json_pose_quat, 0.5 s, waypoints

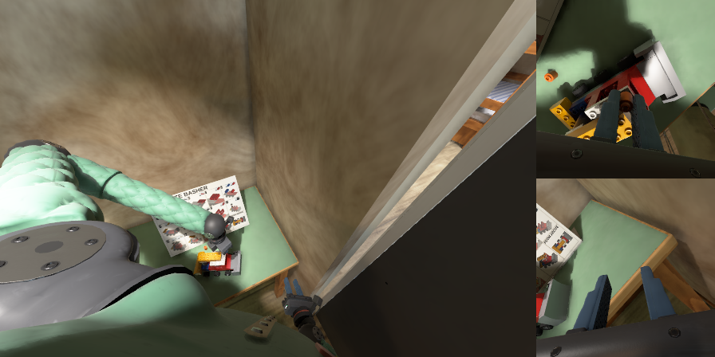R 368 43 74, 74 55 -39, 37 -81 -45, 35. L 349 360 125, 0 0 -100, -30 -95 0, 14. Base. Head 25 45. Camera 129 38 915, 64 30 -71, 42 -91 0
{"right": {"position": [0.368, 0.043, 0.074], "rotation": [0.300, -0.832, -0.053, -0.464], "gripper": 0.035}, "left": {"position": [0.349, 0.360, 0.125], "rotation": [0.001, -0.989, 0.150, 0.000], "gripper": 0.014}, "base": [0.000, 0.000, 0.000], "head": [0.437, 0.786]}

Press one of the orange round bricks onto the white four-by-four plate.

{"left": {"position": [0.349, 0.361, 0.130], "gripper": 0.000}, "head": [0.434, 0.785]}
